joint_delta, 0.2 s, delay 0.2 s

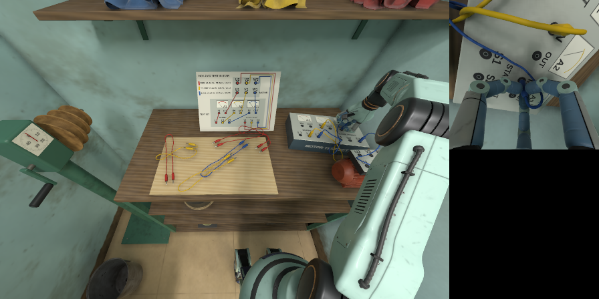R joints 35 48 53 10 62 -27, 577 -383 1002, 20 -4 -98, 96 -19 20, 7, tips 0 -12 132, 10 5 133, -10 6 133. Torso joints 279. Base. Camera 46 210 1521, 60 -1 -80, -1 -100 0

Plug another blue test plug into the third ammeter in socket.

R498509504502480502493t500516489i481489483m519489483 B500500500
